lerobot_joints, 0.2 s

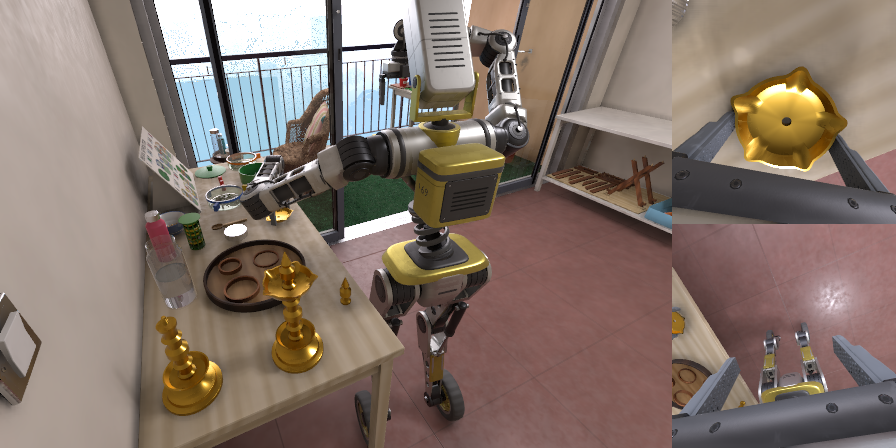R joints 135 19 -103 83 -48 98 -117, 400 -55 417, 0 0 -100, 0 -100 0, 110. L joints 33 58 -37 90 63 -90 75, 433 393 19, 0 0 -100, 84 -55 0, 108. Torso joints 466. Base. Camera -704 476 689, 81 -22 -54, -27 -96 -2
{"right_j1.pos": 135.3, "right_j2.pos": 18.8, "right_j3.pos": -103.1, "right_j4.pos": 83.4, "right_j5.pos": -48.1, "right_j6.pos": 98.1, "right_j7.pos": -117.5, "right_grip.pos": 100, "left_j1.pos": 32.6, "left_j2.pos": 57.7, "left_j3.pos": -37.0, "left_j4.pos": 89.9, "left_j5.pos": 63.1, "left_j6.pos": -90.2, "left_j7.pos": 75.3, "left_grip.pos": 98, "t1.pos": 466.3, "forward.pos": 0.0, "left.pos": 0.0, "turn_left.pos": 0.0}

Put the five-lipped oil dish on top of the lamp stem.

{"right_j1.pos": 135.3, "right_j2.pos": 19.0, "right_j3.pos": -103.1, "right_j4.pos": 83.5, "right_j5.pos": -48.1, "right_j6.pos": 98.1, "right_j7.pos": -117.4, "right_grip.pos": 100, "left_j1.pos": 33.6, "left_j2.pos": 58.9, "left_j3.pos": -36.1, "left_j4.pos": 91.8, "left_j5.pos": 64.3, "left_j6.pos": -92.5, "left_j7.pos": 75.9, "left_grip.pos": 89, "t1.pos": 466.4, "forward.pos": 0.0, "left.pos": 0.0, "turn_left.pos": 0.0}
